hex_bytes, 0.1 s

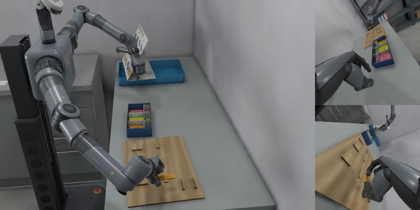R -17 830 943, 44 88 16, -7 -15 99, 8, tips 17 28 107, 25 61 109, 6 44 68, -13 42 60. L -138 738 1738, 4 100 -7, -46 8 88, 10, tips 17 -28 124, 25 -65 125, 6 -44 75, -13 -40 67. Base. Camera 909, -1 47 88, 100 3 0

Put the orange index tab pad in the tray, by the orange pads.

7D580F7A5800800800F0E800800800800800800800800800800800800800800800800800800E57800800800800800800800800800800800800800800800
